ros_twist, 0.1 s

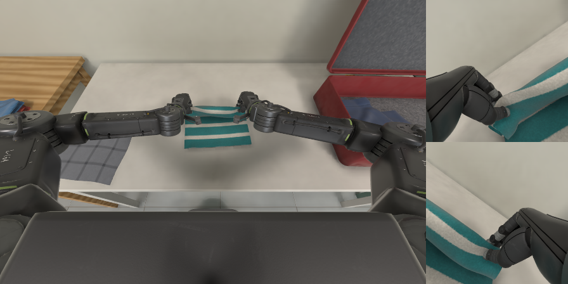R 556 -108 823, 40 19 -90, 91 5 41, 5, tips 14 22 105, 21 37 104, 5 41 107, -11 39 102, -23 40 92. L 547 94 822, 42 -15 -90, -91 -4 -41, 5, tips 14 -23 105, 17 -42 105, 2 -40 107, -11 -39 102, -23 -40 92. Base. Head 0 60. Camera 120 0 1284, 50 0 -87, 0 -100 0

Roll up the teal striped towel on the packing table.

right_twist: {linear: {x: -0.054, y: -0.001, z: -0.035}, angular: {x: 0.02, y: -0.47, z: 0.01}}
right_gripper: {position: 0.000}
right_thumb: {thumb_x: 0.000, thumb_y: 0.000, thumb_z: 0.000}
right_index: {index_x: 0.000, index_y: 0.000, index_z: 0.000}
right_middle: {middle_x: 0.000, middle_y: 0.000, middle_z: 0.000}
right_ring: {ring_x: 0.000, ring_y: 0.000, ring_z: 0.000}
right_little: {little_x: 0.000, little_y: 0.000, little_z: 0.000}
left_twist: {linear: {x: -0.042, y: -0.002, z: -0.038}, angular: {x: 0.04, y: -0.47, z: 0.01}}
left_gripper: {position: 0.001}
left_thumb: {thumb_x: 0.000, thumb_y: 0.000, thumb_z: 0.000}
left_index: {index_x: 0.000, index_y: 0.000, index_z: 0.000}
left_middle: {middle_x: 0.000, middle_y: 0.000, middle_z: 0.000}
left_ring: {ring_x: 0.000, ring_y: 0.000, ring_z: 0.000}
left_little: {little_x: 0.000, little_y: 0.000, little_z: 0.000}
cmd_vel: {linear: {x: 0.000, y: 0.000}, angular: {z: 0.00}}
head: {pan: 0.00, tilt: 0.00}
